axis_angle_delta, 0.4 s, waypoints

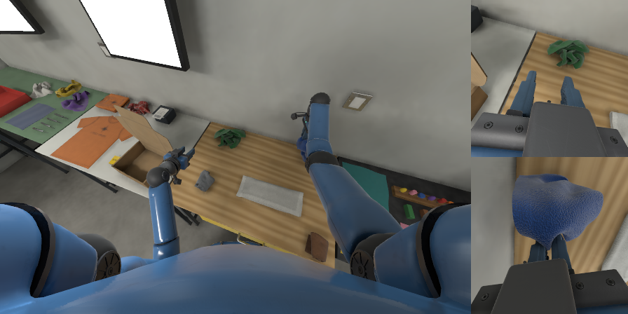R 685 -382 1008, 1 -7 -100, -100 0 -1, 11. L 548 229 1053, 86 -21 -46, -24 -97 -1, 40. Base. Head 0 56. Camera 101 0 1662, 56 0 -83, 0 -100 0

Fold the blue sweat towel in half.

right position: 0.0 1.8 4.8; rotation: -0.23 -0.02 0.97 15.8; gripper: 0.7
left position: -0.2 -1.3 0.3; rotation: -0.18 -0.97 0.15 3.3
base: -0.1 0.0 0.0
